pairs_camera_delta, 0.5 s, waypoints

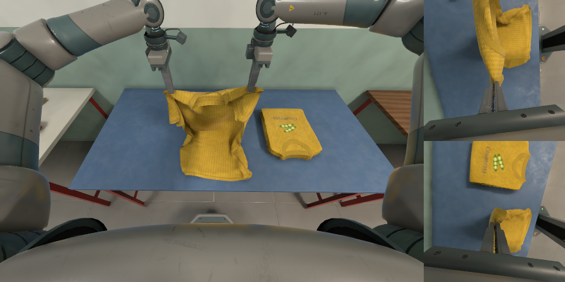R 163 -226 596, 0 56 83, 0 83 -56, 5. L -175 -220 604, 0 55 83, 1 83 -55, 4. Base. Head 0 56. Camera 715, 0 -55 -83

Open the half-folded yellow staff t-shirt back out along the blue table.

R: position x=+1 y=-13 z=-99 rotation rx=-0.4 ry=-0.2 rz=-0.3 grip=-5 | L: position x=-1 y=-13 z=-98 rotation rx=-0.8 ry=+0.4 rz=-0.3 grip=-4 | head pan=+0.1 tilt=+0.0
